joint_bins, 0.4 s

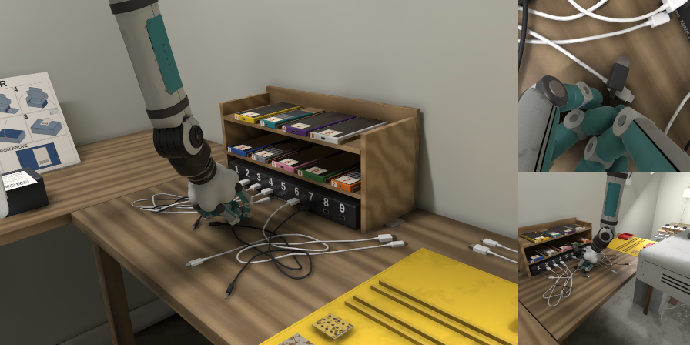R joints -5 45 124 -31 -23 115, 574 100 13, 49 25 -84, 25 -96 -14, 15, tips 0 -16 143, -21 7 91, 9 13 146, 14 1 116, 10 -10 116. Torso joints 727. Base. Camera 159 -779 459, 45 82 -34, 86 -50 -7

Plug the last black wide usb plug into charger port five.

128 128 128 128 128 128 19 128 131 128 128 128 128 126 126 128 128 128 128 128 128 128 128 128 128 128
